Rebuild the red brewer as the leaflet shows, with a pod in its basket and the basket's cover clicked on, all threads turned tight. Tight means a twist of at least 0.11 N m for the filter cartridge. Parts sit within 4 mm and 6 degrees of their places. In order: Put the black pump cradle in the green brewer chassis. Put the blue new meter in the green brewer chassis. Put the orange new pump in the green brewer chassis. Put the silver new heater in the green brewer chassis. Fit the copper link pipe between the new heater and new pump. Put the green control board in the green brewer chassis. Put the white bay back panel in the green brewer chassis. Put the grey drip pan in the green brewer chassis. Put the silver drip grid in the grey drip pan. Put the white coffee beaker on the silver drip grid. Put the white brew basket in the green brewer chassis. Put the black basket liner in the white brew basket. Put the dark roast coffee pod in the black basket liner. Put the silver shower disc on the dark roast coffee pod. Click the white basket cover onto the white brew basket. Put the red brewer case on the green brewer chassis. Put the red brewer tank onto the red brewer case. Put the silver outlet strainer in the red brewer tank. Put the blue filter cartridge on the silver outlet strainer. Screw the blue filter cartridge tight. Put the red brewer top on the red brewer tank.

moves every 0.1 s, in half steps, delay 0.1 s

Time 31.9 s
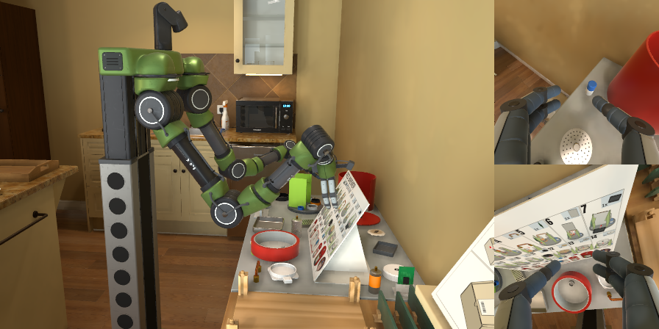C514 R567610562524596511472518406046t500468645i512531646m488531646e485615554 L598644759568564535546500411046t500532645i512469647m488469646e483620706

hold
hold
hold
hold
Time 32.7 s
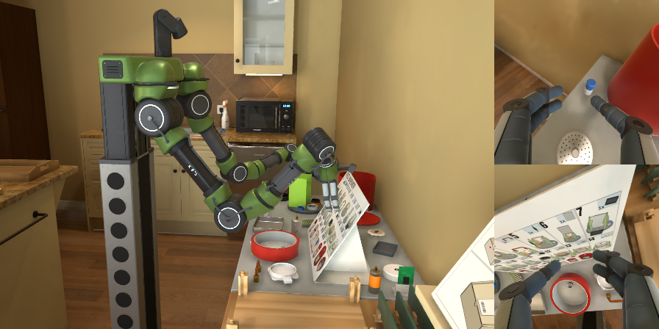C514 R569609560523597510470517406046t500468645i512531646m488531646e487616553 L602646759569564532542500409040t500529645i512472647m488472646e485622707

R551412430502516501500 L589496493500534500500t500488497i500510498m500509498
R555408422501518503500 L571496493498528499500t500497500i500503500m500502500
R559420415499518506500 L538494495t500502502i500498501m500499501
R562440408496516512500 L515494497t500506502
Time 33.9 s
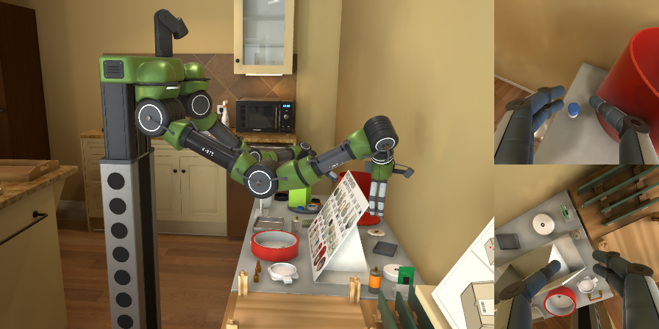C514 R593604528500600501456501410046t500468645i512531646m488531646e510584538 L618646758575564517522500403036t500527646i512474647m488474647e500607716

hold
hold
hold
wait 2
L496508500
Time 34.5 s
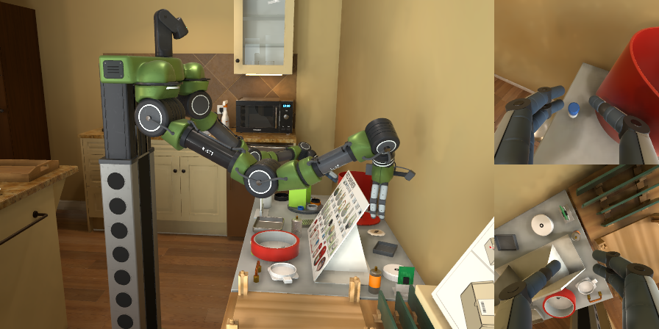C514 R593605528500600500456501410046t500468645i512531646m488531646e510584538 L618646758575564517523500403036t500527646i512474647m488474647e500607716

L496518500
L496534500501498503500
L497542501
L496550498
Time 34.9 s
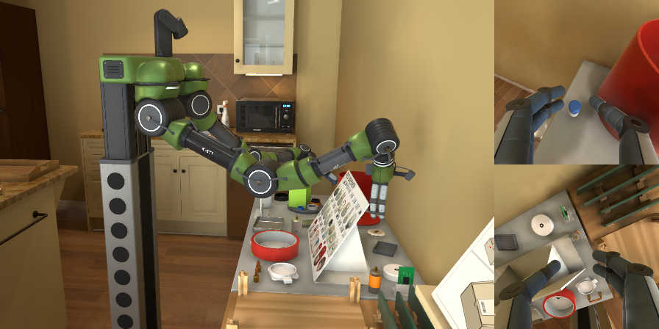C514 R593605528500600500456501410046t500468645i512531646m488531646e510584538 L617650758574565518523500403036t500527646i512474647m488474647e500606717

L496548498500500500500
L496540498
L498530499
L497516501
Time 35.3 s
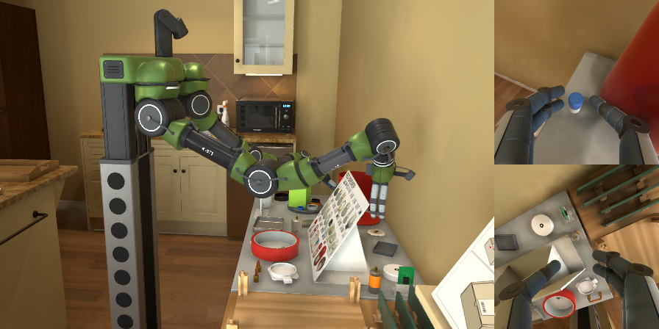C514 R593605528500600500456501410046t500468645i512531646m488531646e510584538 L617658758574565518523500403036t500527646i512474647m488474647e501605717

hold
L496500498
hold
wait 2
Lt500496500i500505500m500505500
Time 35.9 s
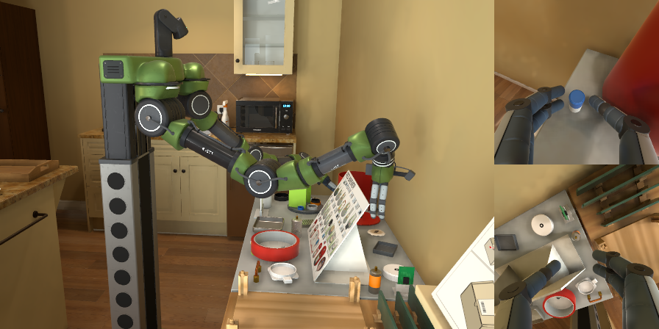C514 R593605528500600500456501410046t500468645i512531646m488531646e510584538 L617659758574565518523500403036t500527646i512474647m488474647e502604718

Lt500495500
Lt500495500i500505500m500506500
Lt500495500i500505500m500506500
Lt500495500i500505500m500506500
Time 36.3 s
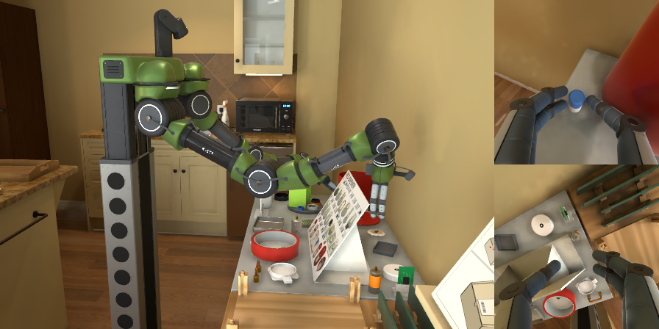C514 R593605528500600500456501410046t500468645i512531646m488531646e510584538 L617659758574565518523500403025t500522646i512480647m488480647e502604718

Lt500495500i500505500m500506500
Lt500495500i500505500m500506500
Lt500499500i500505500m500501500
Li500503500
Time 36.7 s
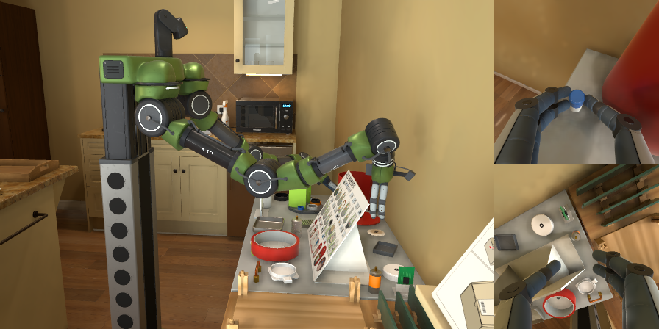C514 R593605528500600500456501410046t500468645i512531646m488531646e510584539 L617659758574565518523500403017t500518646i512484647m488484648e502604718

Lt500493497i500504498m500506497
Lt500486495i500508497m500511496
Li500508496
R496502498 L496494498
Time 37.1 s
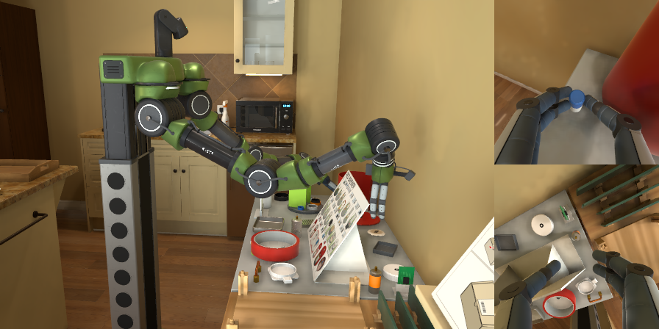C514 R593605528500600500456501410046t500468645i512531646m488531646e510584538 L617659758574565518523500403015t500517645i512485647m488485647e502604718

R496512498 L496486498t500489496
R499526497 L496472498
R499554497 L498444499
R499580497497502501500 L498414499
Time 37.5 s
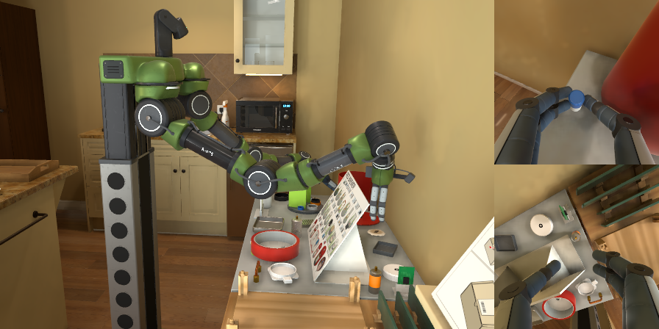C514 R593607528500600500456501410046t500468645i512531646m488531646e510584539 L617657758574565518523500403015t500517645i512485646m488485647e501605717

R497604496 L498386499
R499614497 L496370498
R496616498 L494362495500498500500
R496606498 L489360490500496500500t500488495i500509497m500512496
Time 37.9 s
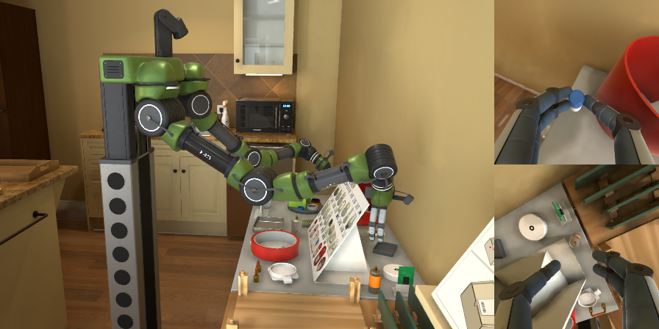C514 R594627527500600499455499411046t500468645i512531646m488531646e506591540 L617636758574565518523500403015t500517645i512485646m488485647e500607716

R496584500 L477366475500488500500t500486494i500511496m500513495
R496558500 L461376458500478500500t500484494i500512496m500514495
R496532500 L443400435500466500500t500485494
L428426421501460498500
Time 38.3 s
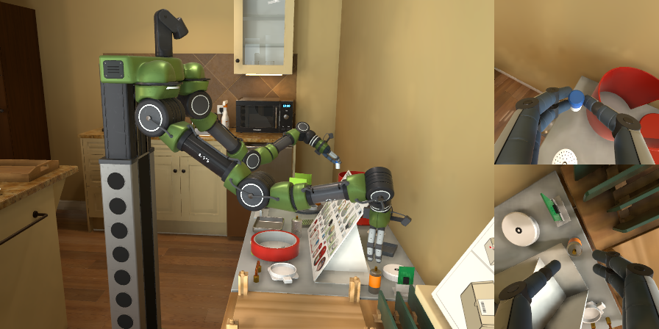C514 R594639527500600499455499411046t500468645i512531646m488531646e505594541 L612616753571565526534501406014t500516645i512485646m488485647e498611712

L421458413501454498500
R498500499 L418480409501452498500
L418492409498452499500
L418496409500452500500
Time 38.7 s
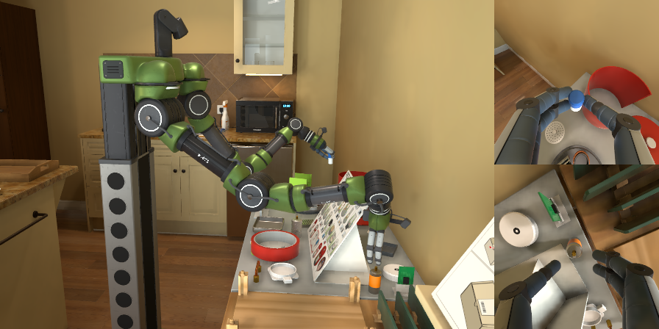C514 R593639527500600499455499411046t500468645i512531646m488531646e504595541 L600610740564565542554501416014t500516645i512485646m488485647e491620702

L419498412500452500500
L419498412500452500500
L419498412501452498500
L419498412500452500500
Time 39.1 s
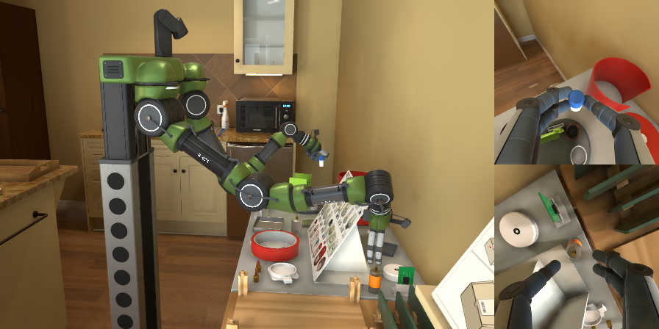C514 R594639527500600499455499411046t500468645i512531646m488531646e505594541 L587610726550565557575500434014t500516645i512485646m488485647e482628689

L419500412500452500500
L419502412500452500500
L422516415500452500500
L425536422500454500500
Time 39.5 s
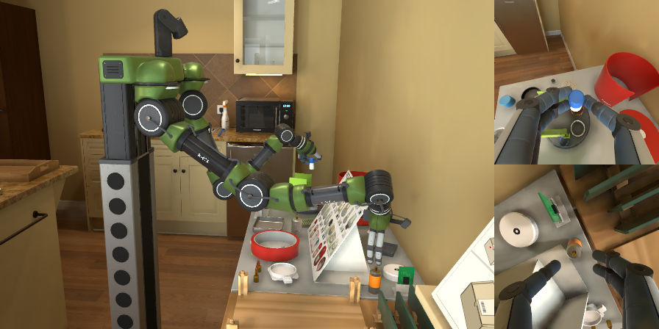C514 R594639527500600499455499411046t500468645i512531646m488531646e505594541 L571611710531565570592500460014t500516645i512485646m488485647e473632677

L440568436502462501500
L456598453502472501500
L473622473
L486632488
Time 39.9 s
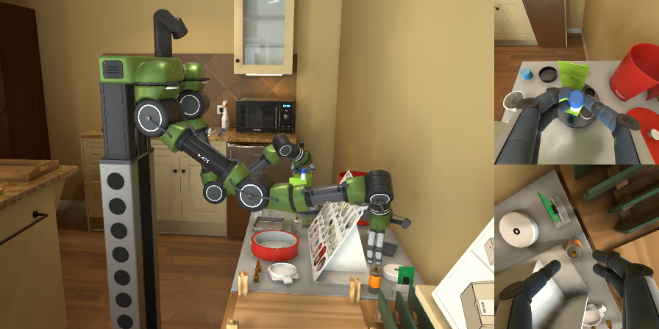C514 R594639527500600499455499411046t500468645i512531646m488531646e505594541 L563622701518564575597500476013t500515645i512486646m488485647e466634674

L493638501t500488495m500515494
L498628508i500508497m500517493
L499596506t500493498i500504499m500514495
L499564502498500499500i500504498
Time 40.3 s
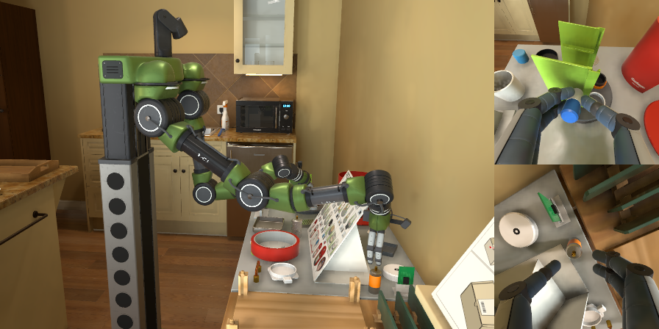C514 R594640527500600499455499411046t500468645i512531646m488531646e505594541 L562643700516564575598501478010t500514644i512489645m488484647e456636675

L500534504t500491497i500506498m500515494
L500516504t500488495i500507497m500516493
Lm500517493
hold
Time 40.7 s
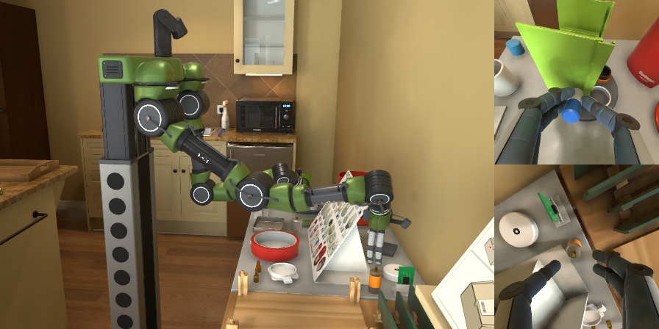C514 R593639527500600499455499411046t500468645i512531646m488531646e505594541 L562650700516564575598500478010t500514644i512489645m488484647e453636676

hold
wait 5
R498496504
hold
hold
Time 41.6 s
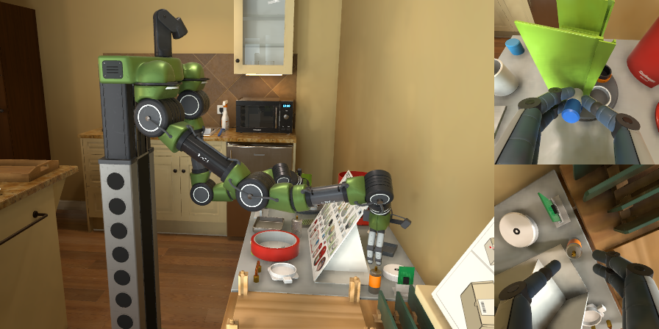C514 R594639527500600499455499411046t500468645i512531646m488531646e505594541 L562650700516565575598500478010t500514644i512489645m488484647e453636676

hold
L502498505493500501500
L504496511484500501500
L508494515472498502500
L510494521464498500500
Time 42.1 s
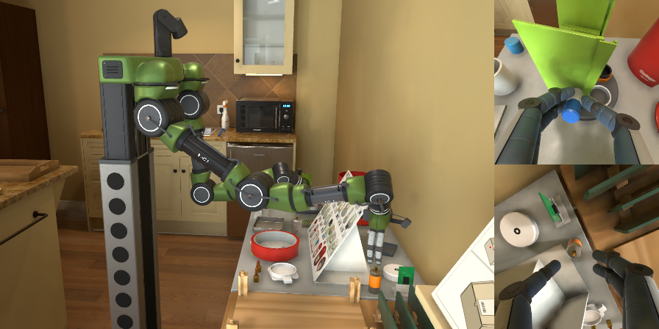C514 R594639527500600499455499411046t500468645i512531646m488531646e505594541 L562650700516568571598499479010t500514644i512489645m488484647e454636676

L511494523460498500500
L511496523462498501500
L508500520470498501500
L505508516482498500500
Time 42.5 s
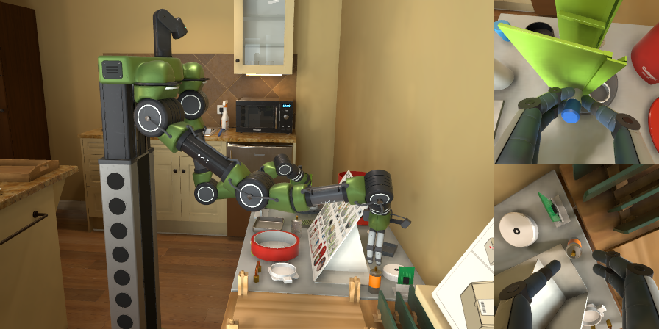C514 R593639527500600499455499411046t500468645i512531646m488531646e505594541 L564650702515582555598496481010t500514644i512489645m488484647e458636677

L504516511
L501522507496500498500
L500522504
L500518504t500489496i500506498m500518493
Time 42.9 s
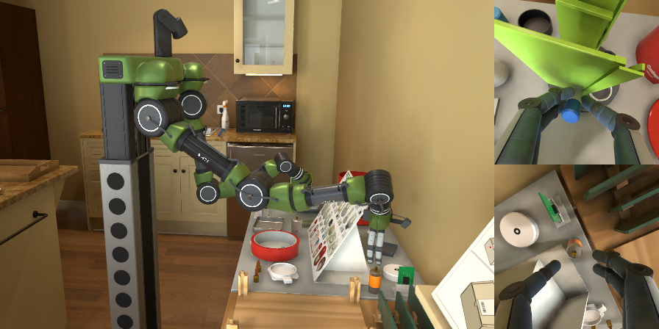C514 R594639527500600499455499411046t500468645i512531646m488531646e505594541 L564652703514585550598494482010t500514644i512489645m488484647e457636677

hold
L500504504
hold
hold
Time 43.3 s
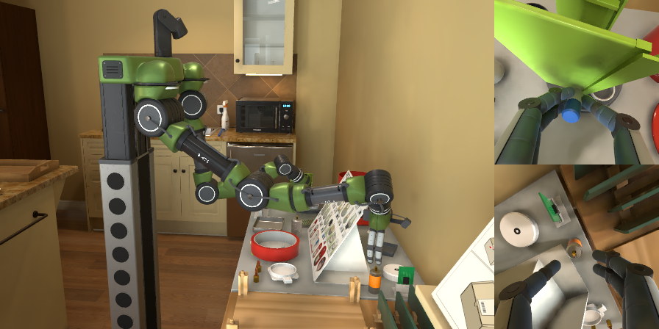C514 R594639527500600499455499411046t500468645i512531646m488531646e505594541 L564654703515585550598494482010t500514644i512489645m488485647e457636677

L496488500496502503500
L491476495490502506500
L480464486481502511500
R497498501 L470460476472502515500
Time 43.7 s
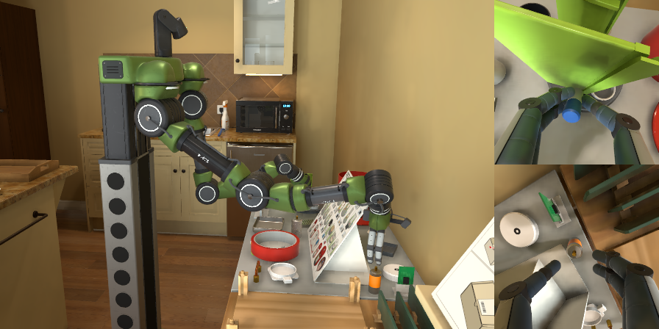C514 R594639527500600499455499411046t500468645i512531646m488531646e505594541 L564653703514586549598495481010t500515644i512489645m488485647e457636678

L461470467464502518500
L456482462461502520500
L456490460460502522500
L456494460460502522500
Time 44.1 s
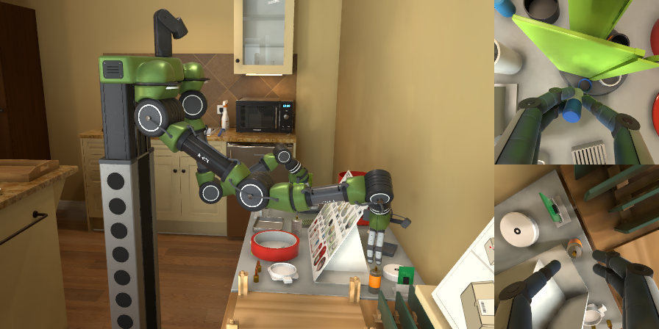C514 R594639527500600499455499411046t500468645i512531646m488531646e505594541 L558649698506595532598501481010t500515644i512489645m488485647e461635678

L456496460459502524500
L455500461459502524500
L458504463461502523500
L463512468468502519500
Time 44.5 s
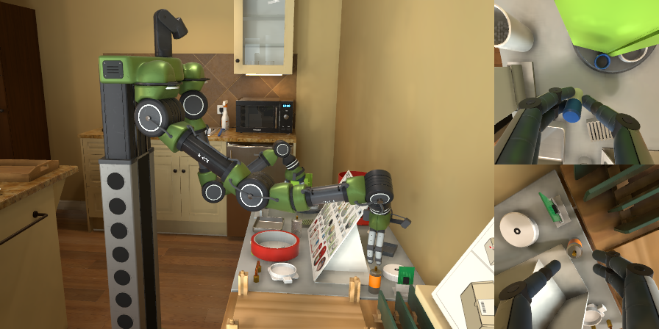C514 R594639527500600499455499411046t500468645i512531646m488531646e505594541 L550648690493599509597509478010t500515644i512489645m488485647e463635680

L472532475477502515500
L481550484484502510500
L490554493
L495546497
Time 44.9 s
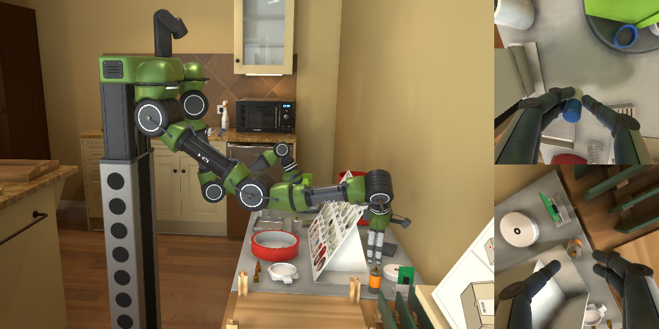C514 R594639527500600499455499411046t500468645i512531646m488531646e505594541 L545654685483598494596515475010t500515644i512489645m488485647e461635680

L497528501
hold
Li500505498m500518492
hold
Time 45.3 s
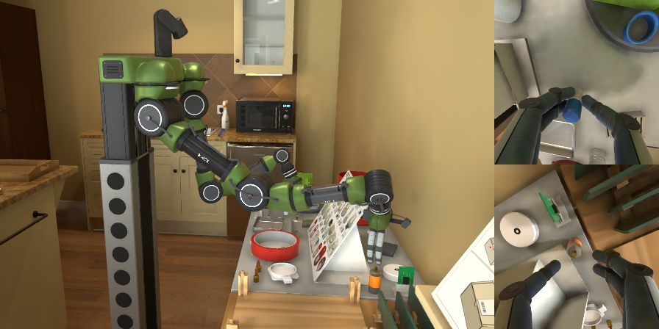C514 R594639527500600499455499411046t500468645i512531646m488531646e505594541 L545659685483598493596515475010t500515644i512489645m488485647e459635680

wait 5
L499500502
hold
hold
hold
L497502501
L497506501499500497500
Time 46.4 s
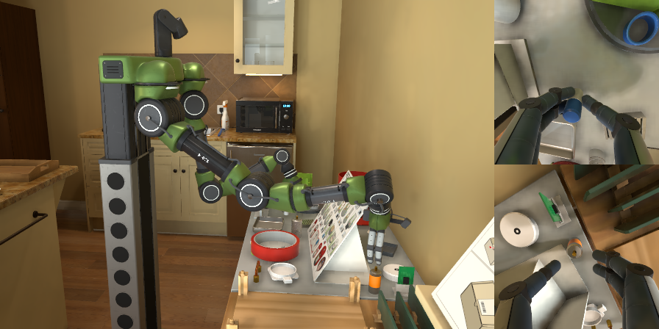C514 R594639527500600499455499411046t500468645i512531646m488531646e505594541 L545659685483598493596515475010t500515644i512489645m488485647e459635680

L497514501
L497518501497500496500
L497518501497500496500
L497514501
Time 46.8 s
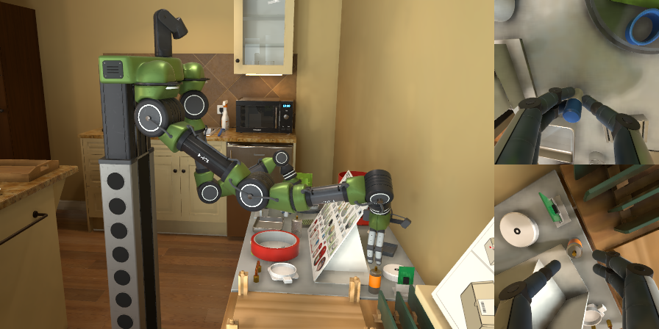C514 R594639527500600499455499411046t500468645i512531646m488531646e505594541 L545662685484598492596513475010t500515644i512489645m488485647e457636680

L497508501499500497500
hold
hold
hold
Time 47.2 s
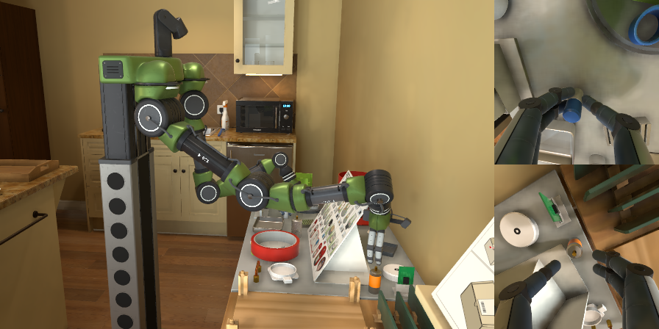C514 R594639527500600499455499411046t500468645i512531646m488531646e505594541 L545663685486599491596512475010t500515645i512489645m488485647e456636680

Lt500491497i500503499m500514494
Lt500497499i500501500m500505498
Lt500501500i500499500m500499500
Lt500502500i500498500m500498500
Lt500503500i500496500m500497500
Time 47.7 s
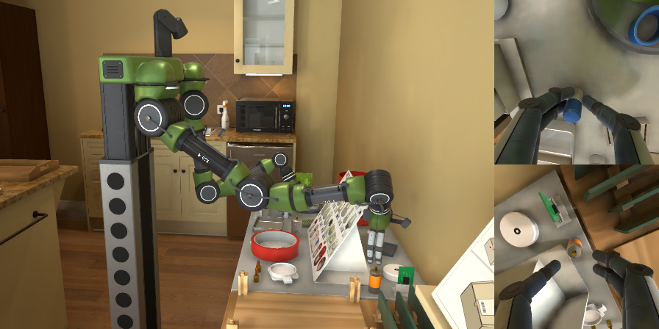C514 R594639527500600499455499411046t500468645i512531646m488531646e505594541 L545663685486599491596512475014t500517645i512488646m488483647e456636680

Lt500504500i500495500m500496500
Lt500513500i500484500m500488499
Li500484501m500488500
Li500488501m500491500
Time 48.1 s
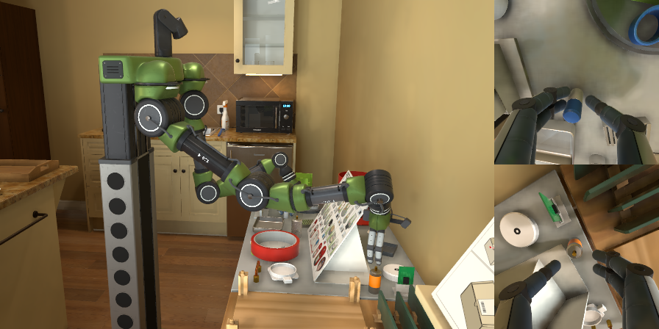C514 R594639527500600499455499411046t500468645i512531646m488531646e505594541 L545663685486599491596512475035t500527645i512476646m488474647e456636680

hold
Lm500499500
L498498499506502496500t500501501i500499500
L496496498516504495500
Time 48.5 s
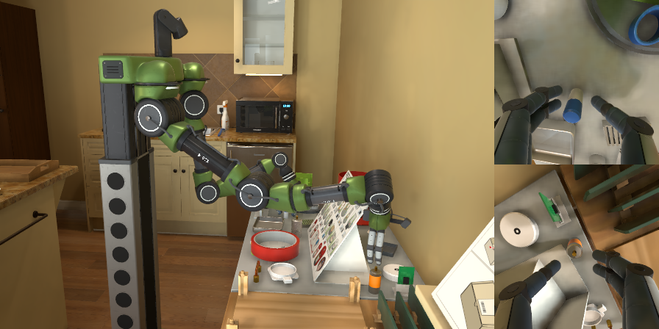C514 R594639527500600499455499411046t500468645i512531646m488531646e505594541 L545663685486599491596512475043t500530645i512471647m488470647e456636680

L496496496528506489500
L494494495537508485500
L495494493543510481500
L495494493544512480500
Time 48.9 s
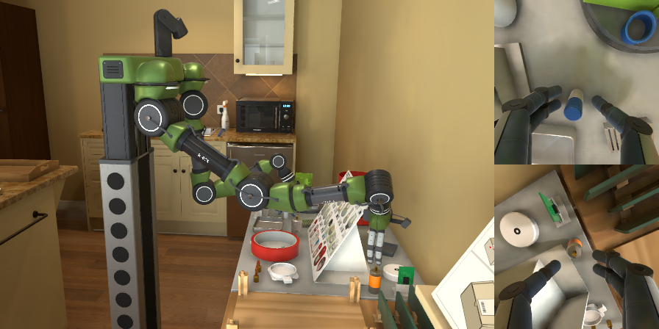C514 R594639527500600499455499411046t500468645i512531646m488531646e505594541 L545662685492599508596510473044t500531646i512470647m488470647e453636678

L495494493545512478500
L494494495545512478500
L494494495545510478500
L494494495545510478500
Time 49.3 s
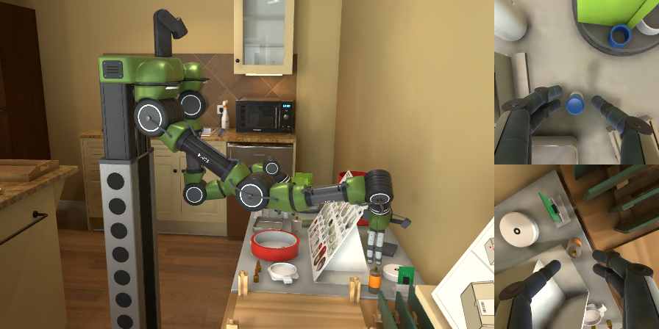C514 R594639527500600499455499411046t500468645i512531646m488531646e505594541 L544661684507593536595506468044t500531646i512470647m488470647e442637677

L495496493545512478500
L494498495545512478500
L494498495543512477500
L494498495540510478500
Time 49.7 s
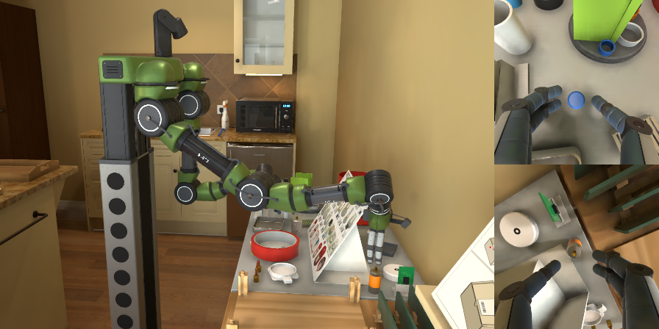C514 R594639527500600499455499411046t500468645i512531646m488531646e505594541 L544661684519581555593503464044t500531646i512470647m488470647e436636679

L494498495535510480500
L496498496529508483500
L496498498
hold
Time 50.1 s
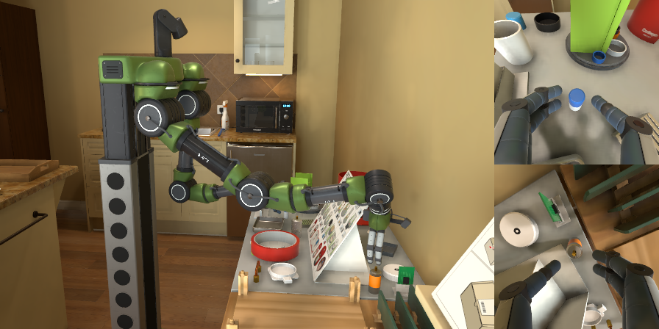C514 R594639527500600499455499411046t500468645i512531646m488531646e505594541 L544660683531565569591500459044t500531646i512470647m488470647e430636682

hold
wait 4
Lt500494500i500505500m500505500
hold
Lt500494500i500505500m500505500
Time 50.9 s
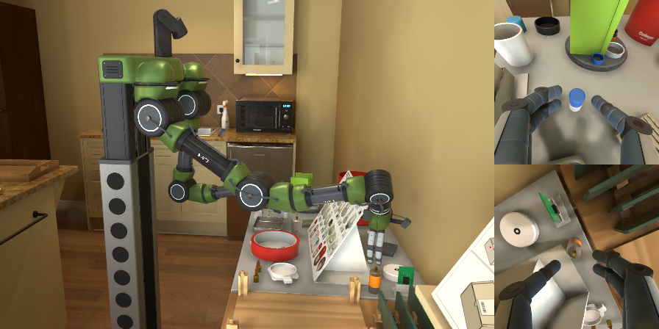C514 R594639527500600499455499411046t500468645i512531646m488531646e505594541 L543660683531565570591500459039t500528646i512472647m488472647e430636682

Lt500494500i500505500m500505500
Lt500494500i500505500m500505500
Lt500494500i500505500m500505500
Lt500494500i500505500m500505500
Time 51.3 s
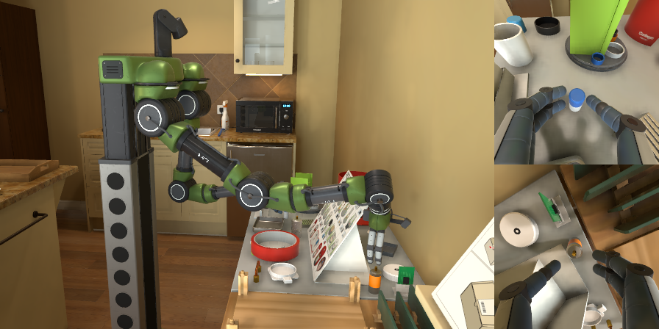C514 R594639527500600499455499411046t500468645i512531646m488531646e505594541 L543660683531565570591500459027t500522646i512477647m488477647e430636682

Lt500494500i500505500m500505500
Lt500494500i500505500m500505500
Lt500499500i500502500m500501500
Lt500493497i500504498m500505498
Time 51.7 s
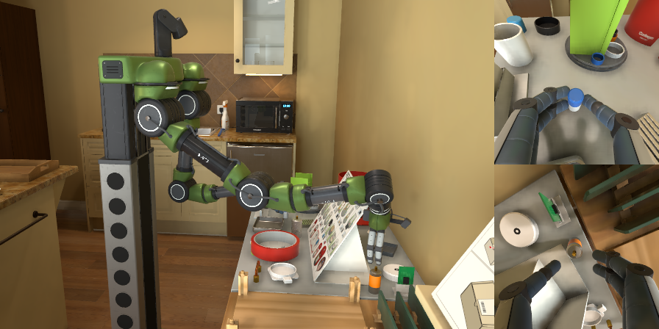C514 R594639527500600499455499411046t500468645i512531646m488531646e505594541 L543660683531565570591500459017t500516647i512482647m488482647e430636682

Lt500487494i500509496m500509496
Lt500483492i500512495m500513495
Li500512496
L499494502
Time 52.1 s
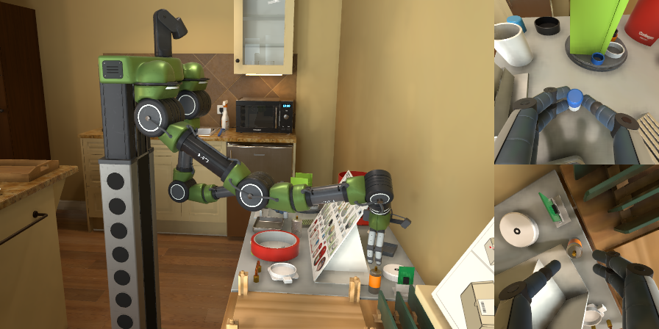C514 R594639527500600499455499411046t500468645i512531646m488531646e505594541 L543660683531565569591500459015t500514645i512483646m488482646e430636682

L499486502i500513496
L501468503
L502448505501498498500
L514442516500492500500
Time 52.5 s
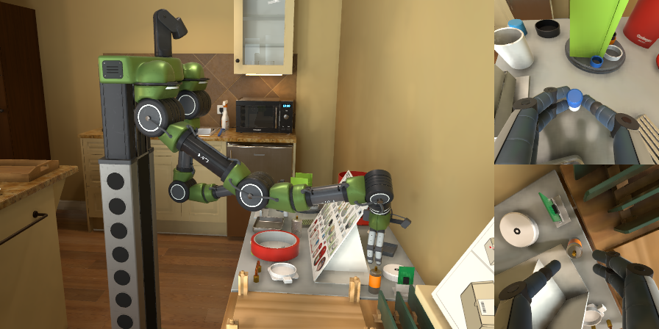C514 R594639527500600499455499411046t500468645i512531646m488531646e505594541 L544657684532565570591500459015t500514645i512483646m488482646e430636682

L533448532500484500500
L559464552502474501500
L578480571502466501500
L585492579502464501500
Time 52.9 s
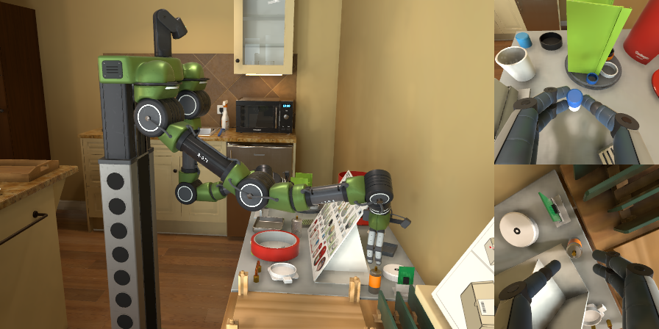C514 R593639527500600499455499411046t500468645i512531646m488531646e505594541 L550649689524564573595500468015t500514645i512483646m488482646e438637679

L582496577501466498500
L565500562501472498500
L542502541501480498500
L520506522
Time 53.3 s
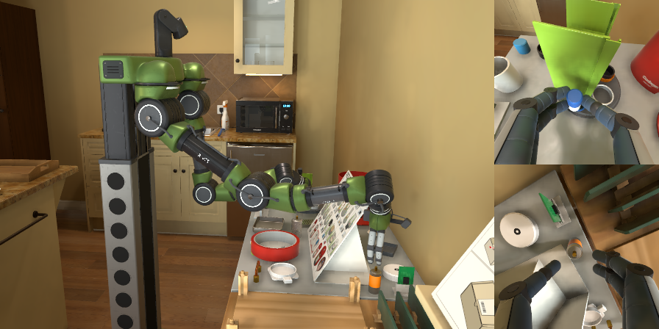C514 R594639527500600499455499411046t500468645i512531646m488531646e505594541 L563649701510564576599500487015t500514645i512483646m488482646e456636675

L506508510
L500510504
L499506502
hold
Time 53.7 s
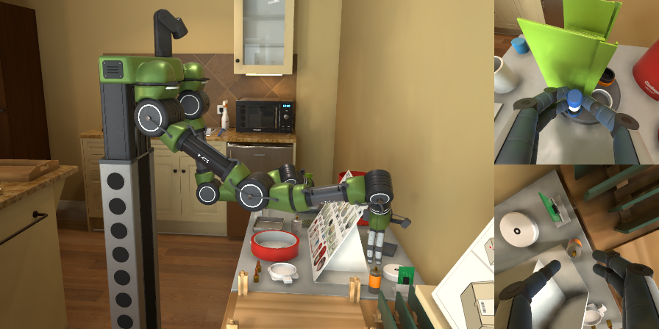C514 R594639527500600499455499411046t500468645i512531646m488531646e505594541 L565650703508564577599500490015t500514645i512483646m488482646e459635675

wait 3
Lt500486494i500513495m500514495
hold
hold
L500502500496500503500
L502504501493500505500
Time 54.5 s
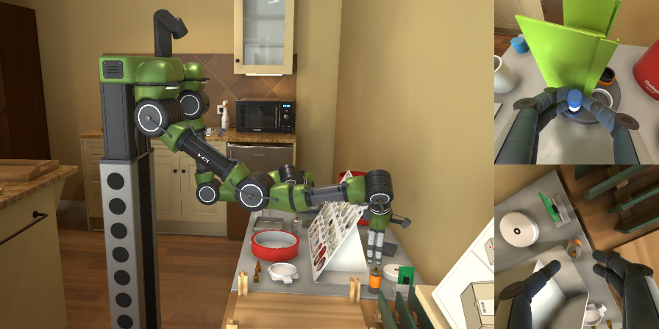C514 R594639527500600499455499411046t500468645i512531646m488531646e505594541 L565651703508564576599500489015t500514645i512483646m488482646e459635675

L504508502492500507500
L504512502492500507500
L502518501
L499522502
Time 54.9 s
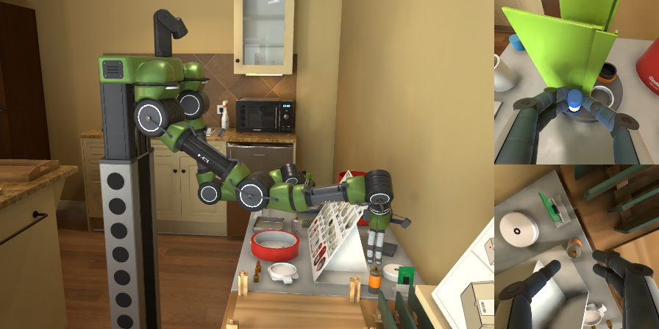C514 R594639527500600499455499411046t500468645i512531646m488531646e505594541 L565652703506567574599503489014t500514645i512483646m488482646e461635675

L497522501
L497518501
hold
hold
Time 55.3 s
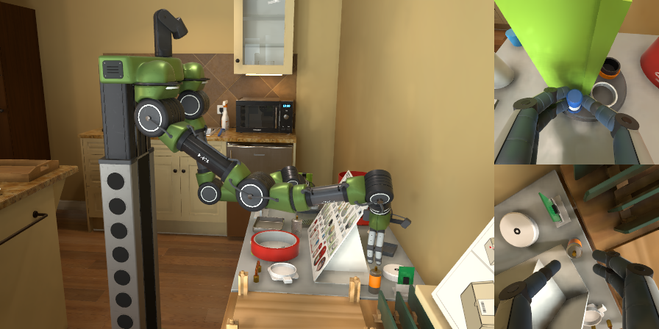C514 R594639527500600499455499411046t500468645i512531646m488531646e505594541 L565656703505568573599504489015t500514645i512483646m488482646e461635675

hold
R498508504
R500520504503498499500
R501536507
R502546505
